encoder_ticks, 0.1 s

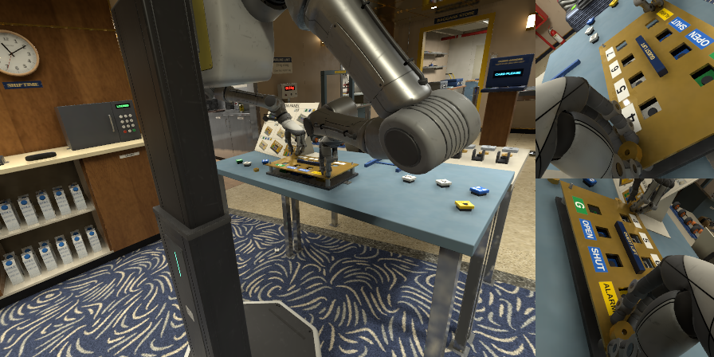R joints -1 44 -59 133 6 -59 24, 338 -117 912, -1 0 -100, 68 73 0, 15, tips 16 34 134, 26 64 135, 6 67 135, -11 45 61. L joints 36 56 -67 112 74 -42 -31, 498 175 913, 1 1 -100, -10 100 1, 15, tips 16 -35 134, 27 -65 135, 6 -66 135, -11 -45 61. Torso joints 918. Base. Camera -352 -622 1196, 61 72 -33, 74 -66 -9
2040,2549,1376,3566,2120,1378,2327,15,16,34,134,26,64,135,6,67,135,-11,45,61,2461,2686,1287,3321,2886,1566,1693,15,16,-35,134,27,-65,135,6,-66,135,-11,-45,61,918,0,0,2048

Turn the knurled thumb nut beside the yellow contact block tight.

1904,2375,1443,3538,1857,1244,2504,0,18,64,122,24,51,130,6,53,129,-11,47,60,2565,2644,1255,3215,3162,1407,1264,0,19,-66,121,23,-49,130,5,-51,128,-11,-47,60,918,0,0,2048
